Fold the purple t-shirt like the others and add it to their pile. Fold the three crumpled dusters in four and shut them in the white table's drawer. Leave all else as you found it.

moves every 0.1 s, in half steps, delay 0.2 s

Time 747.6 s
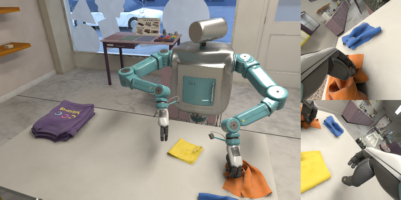C529 R513669469500600500491500400040t515519624i521575625m504574625e462619545 L586695426500600500488500599000t515455622i521446624m505445623e648628481

hold
hold
L502482502498504500500
L504466502496506500500
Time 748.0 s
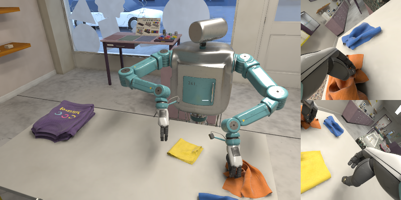C529 R513669469500600500491500400040t515519624i521575625m504574625e462619545 L586695426500600500488500599000t514455622i520446624m504445623e648628481

L506458502494506500500
L504458502494506500500
L504458502496508500500
L504458502496508498500
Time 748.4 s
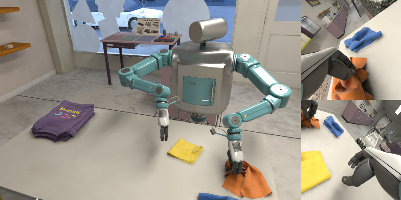C529 R513669469500600500491500400040t515519624i521575625m504574625e462619545 L587687427500600496493504600000t514455622i520446624m504445623e652624481

L506460502496508498500e516476499
L504462502496506500500e516476501
L504476500
hold
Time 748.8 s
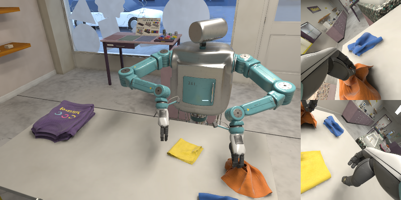C529 R513669469500600500491500400040t515519624i521575625m504574625e462620545 L588679427500600493498507600000t514455622i520446624m504445623e655621481

hold
hold
hold
hold
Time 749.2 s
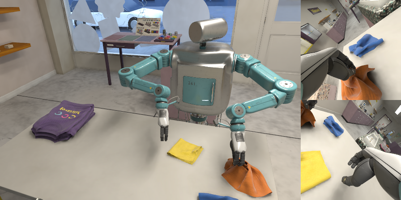C529 R513669469500600500491500400040t515519624i521575625m504574625e462619545 L588677427500600493499507600000t514455622i520446624m504445623e656619482

hold
hold
R502486496496504488500i500499500m500499500 L498476504496504500500
R504474492495508478500t500501500i500498500 L498454508492508500500
R504468490493508474500t500504500 L498442510490508500500
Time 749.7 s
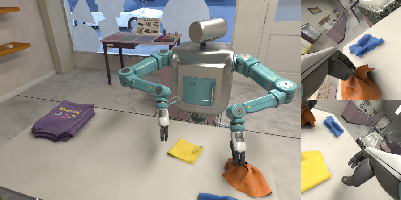C529 R513668468503600499490499400040t515519624i521575625m504574625e461620546 L588675427500600492500508600000t514455622i520446624m504445623e657619482

R504468490493508472500t500502500m500499500 L498444508490508502500
R504468490493508472500t500505500i500497500m500498500 L498444508492508502500
R504468490493510472500t500499500i500499500 L498444508492508500500
R504470490493510472500t500503500i500498500 L496444508490506500500e512474502
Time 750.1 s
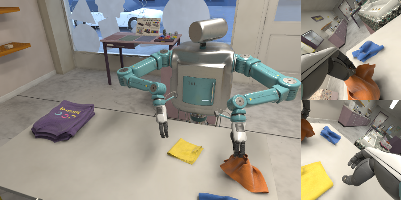C529 R515661466523597493484497401035t515522624i521572625m504573625e459620549 L588663429499599485506515599000t514455622i520446624m504445623e660615482

R504470490493508474500t500499500i500501500m500501500 L498444508490506500500e510472502
R504470490493508474500i499500500m500499500 L496444510492508500500
R506468490493508472500t500499500i499500500m499500500 L492444510492508502500
R506470492493508474500i500499500m500499500 L486442512492508504500
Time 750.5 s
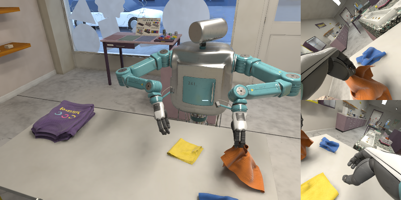C529 R516655464539591487478496403034t515523624i521571625m504572625e458621551 L587652430498598479510521597000t514455622i520446624m504445623e662611483

R508470490493506476500i501500500 L480442513492508504500
R510470490493504476500t500504500i501498500m500499500 L473440515492508506500
R510470490493504476500t500501500i500499500 L469442517492510506500i499520491e492476498
R508470490493504476500t500504500i500497500m500499500 L469440519492510506500e490474498
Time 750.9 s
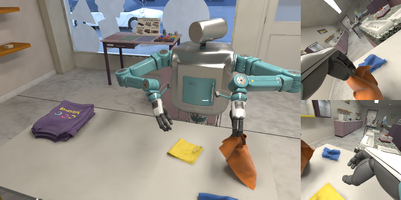C529 R519648462555581480472496404034t515523624i521571625m504571625e457623554 L583640433494596473515528595000t514455622i520446624m504445623e663607483

R508470492493504476500t500499500i499500500m500501500e498502506 L469442519492510506500e490476498
R510470492493506476500i500501500m500499500 L469442517492508506500t504474486e490476498
R510470490493506476500i500501500 L469440517492508506500m501508497
R510472490493504476500 L469440517492508506500
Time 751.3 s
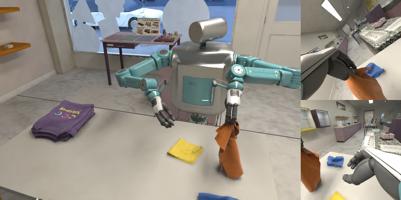C529 R521640459569567473467496406031t515525624i521570625m504571625e456625555 L576626437487594467521535591000t516455622i523447624m504446623e660600482

R510470490493504476500m500501500 L471442517492510506500
R510470490493504478500t500504500i500498500m500499500 L471440517492510508500t504473486m500509496
R510472490493504478500t500499500i500501500m500501500 L473446515492508506500i496519490
R506484494t500504500i500497500m500498500 L482466509496504504500
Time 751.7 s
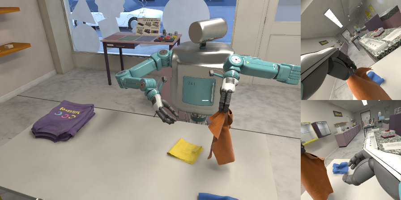C529 R524633457579553468464497407031t515524624i521570625m504570625e457627555 L569613441480591463525541587000t516455622i523447625m505446624e657596482

Rt500499500i500500501m500499500
R502500500500500498500t500499500i500499500m500499500 L500498500i497520490
Ri500501500
hold
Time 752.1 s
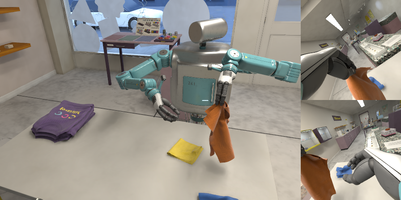C529 R525631456581547466463498407028t515526624i521569626m504569625e457628555 L567608442478590461526543586000t515455622i522447625m505446624e655595482

Lt504473485
hold
hold
hold
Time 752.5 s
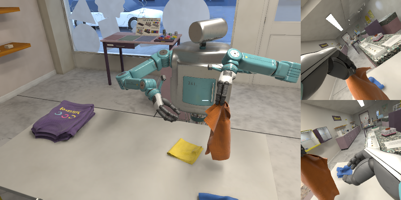C529 R525631456582547466463498407030t515524624i521569626m504569625e457629555 L567608442478590461526544586000t515455622i522447625m505446624e655595482

hold
hold
hold
B499498500
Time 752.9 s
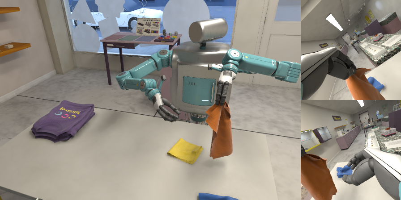C529 R525631456582547466463498407030t515524624i521569626m504569625e457629555 L567608442478590461526543586000t515455622i522447625m505446624e655595482

B498491500
B495480500
B492468500
B490458500
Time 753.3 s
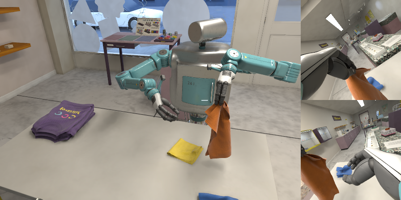C529 R522631458582547466463498407030t515524624i521569626m504569625e453629557 L564608444478590462526543586000t515455622i522447625m505446624e652595484

B488450499
L498500500 B486444499
B485440500
B485439500
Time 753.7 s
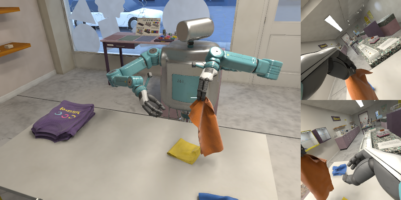C529 R506631469582547466463498407030t515524624i521569626m504569625e440629566 L547608454478590462526543586000t515455622i522447625m505446624e639595493

B486441500
B487445499
B488450499
B490458500
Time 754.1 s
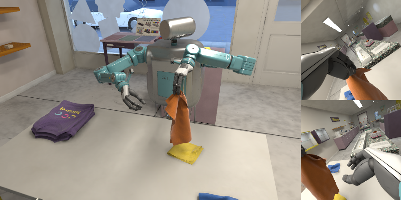C529 R482631484582547466463498407030t515524624i521569626m504569625e417629581 L524608470478590461526544586000t515455622i522447625m505446624e615595508

B492468500
B495479500
B498490500
hold
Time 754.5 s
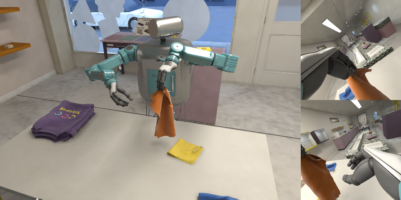C529 R466631494582547466462498407030t515524624i521569626m504569625e400629593 L508608480478590461526544586000t515455622i522447625m505446624e598595519

hold
hold
hold
hold
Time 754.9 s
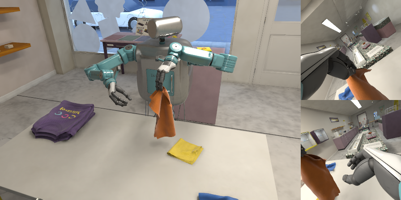C529 R466631495582547466462498407030t515524624i521569626m504569625e398629594 L508608480478590462526543586000t515455622i522447625m505446624e596595520

hold
hold
hold
hold
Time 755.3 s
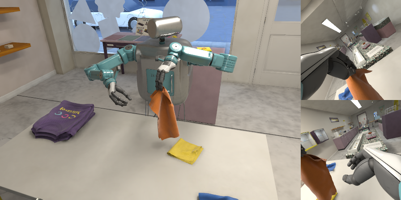C529 R466631495582547466462498407030t515524624i521569626m504569625e398629594 L507608480478590462526543586000t515455622i522447625m505446624e596595520

hold
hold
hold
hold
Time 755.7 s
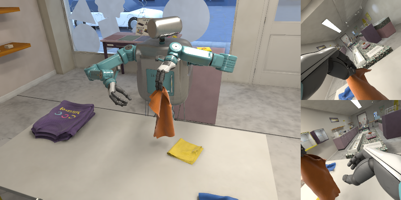C529 R466631495582547466462498407030t515524624i521569626m504569625e398629594 L507608480478590462526543586000t515455622i522447625m505446624e596595520

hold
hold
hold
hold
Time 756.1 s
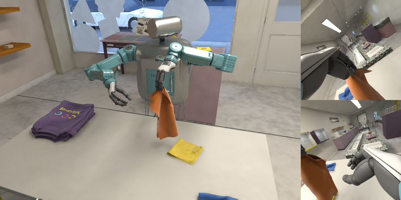C529 R466631495582547466462498407030t515524624i521569626m504569625e398629594 L507608480478590462526543586000t515455622i522447625m505446624e596595520

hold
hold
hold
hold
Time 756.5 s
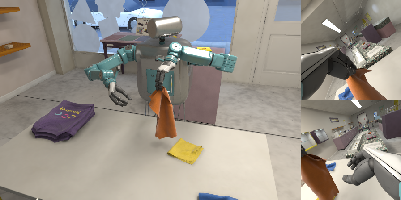C529 R466631495582547466462498407030t515524624i521569626m504569625e398629594 L507608480478590462526543586000t515455622i522447625m505446624e596595520

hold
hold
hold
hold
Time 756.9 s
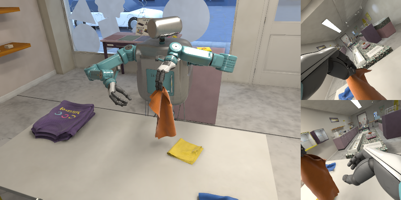C529 R466631495582547466462498407030t515524624i521569626m504569625e398629594 L507608480478590462526543586000t515455622i522447625m505446624e596595520

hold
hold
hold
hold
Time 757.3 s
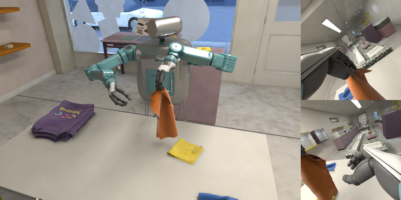C529 R466631495582547466462498407030t515524624i521569626m504569625e398629594 L507608480478590462526543586000t515455622i522447625m505446624e596595520

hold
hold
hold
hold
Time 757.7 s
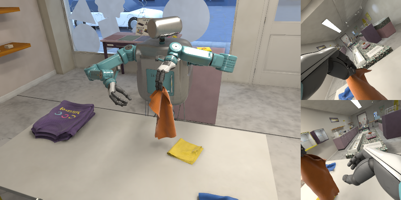C529 R466631495582547466462498407030t515524624i521569626m504569625e398629594 L507608480478590462526543586000t515455622i522447625m505446624e596595520

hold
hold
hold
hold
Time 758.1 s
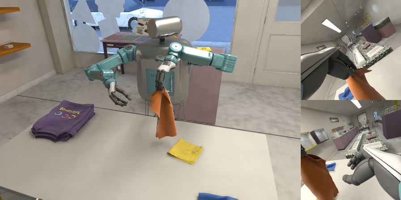C529 R466631495582547466462498407030t515524624i521569626m504569625e398629594 L507608480478590462526543586000t515455622i522447625m505446624e596595520

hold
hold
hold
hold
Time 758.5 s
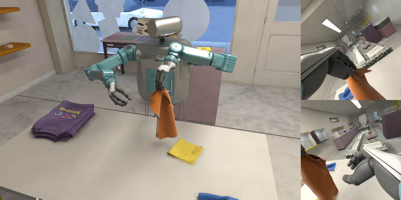C529 R466631495582547466462498407030t515524624i521569626m504569625e398629594 L507608480478590462526543586000t515455622i522447625m505446624e596595520

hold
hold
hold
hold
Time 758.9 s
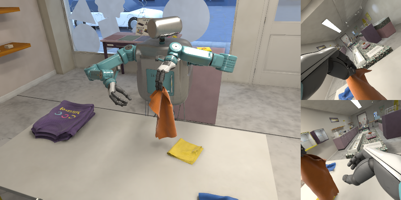C529 R466631495582547466462498407030t515524624i521569626m504569625e398629594 L507608480478590462526543586000t515455622i522447625m505446624e596595520

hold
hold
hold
R514496488490502494500
R531494475478504487500i500499500
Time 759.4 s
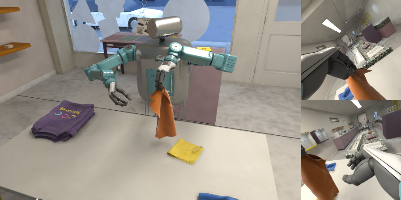C529 R466631495582547466462498407030t515524624i521569626m504569625e398629594 L507608480478590462526543586000t515455622i522447625m505446624e596595520

R537492469475504483500t500501500
R537492469475504483500t501500500
R535492471475504483500t500504499i500497499m500499500
R535492471475504481500t500501500i500499500
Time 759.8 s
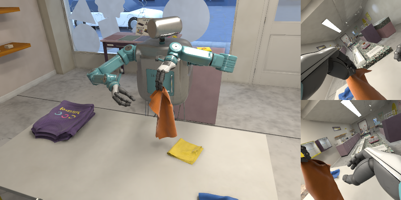C529 R473629489585532457459487410029t515525624i521568626m504569625e405638590 L507608480478590462526543586000t515455622i522447625m505446624e596595520

R537492471475504481500t500504500i500497500
R537494469475504483500t500500501i500501500m500499500
R537494469475506483500t500503500i500497500m500498500
R535494471477506483500t500499500i500501500m500499500
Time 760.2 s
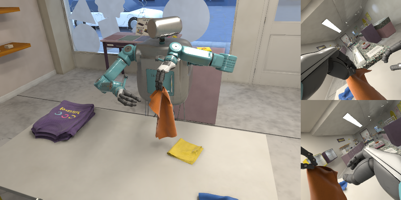C529 R481626482587512451455476414025t515527624i521566625m504568625e417651586 L507608480478590462526543586000t515455622i522447625m505446624e596595520

R521496483484504489500
R506498494
hold
hold
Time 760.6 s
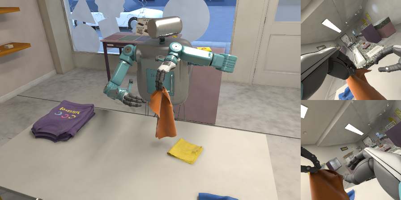C529 R485625478586500448451470418025t515527624i521567625m504567625e429658584 L507608480478590462526543586000t515455622i522447625m505446624e596595520

hold
hold
R502500500
hold
hold
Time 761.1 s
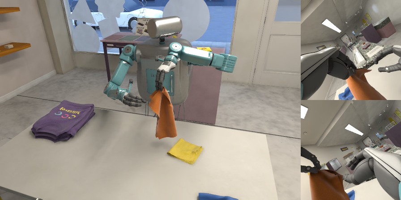C529 R485625478586500448451470418026t515527624i521567625m504567625e429659584 L507608480478590462526543586000t515455622i522447625m505446624e596595520

hold
hold
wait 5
R512500494
R522500487
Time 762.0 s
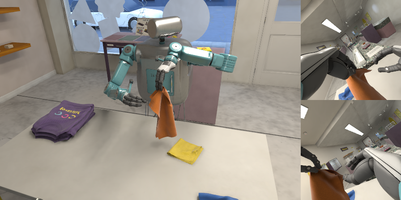C529 R486625478586500448451470418026t515527624i521567625m504567625e429659584 L507608480478590462526543586000t515455622i522447625m505446624e596595520

R527500485
R525500485
R525500485
R525500485
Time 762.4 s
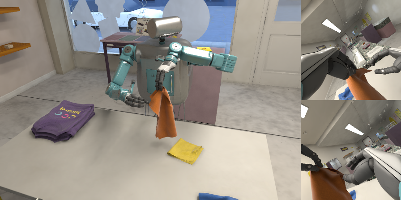C529 R490625475586500448451470418026t515527624i521567625m504567625e434659581 L507608480478590462526543586000t515455622i522447625m505446624e596595520

R525500485
R522500487
R514500492
hold
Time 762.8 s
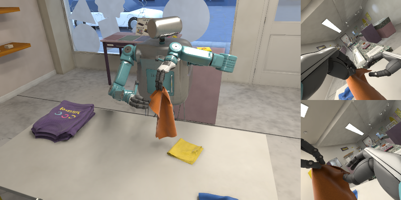C529 R495625472586500448451470418026t515527624i521567625m504567625e439658578 L507608480478590462526543586000t515455622i522447625m505446624e596595520

hold
Rt500502500i500498500m500498500
R502500500t500506499i500496499
Rt500502500i500498500
R500500500t500507498i500495499m500498499
